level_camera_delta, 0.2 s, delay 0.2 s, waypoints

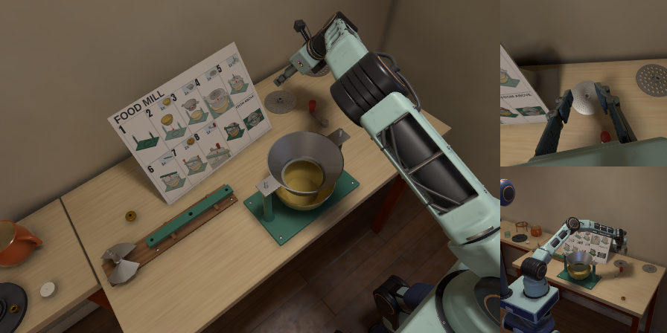R 54 717 847, -44 80 41, 64 -4 76, 50. Base. Camera 850, -7 82 57, 100 8 0

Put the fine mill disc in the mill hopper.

R501562500497514501500 B500499500
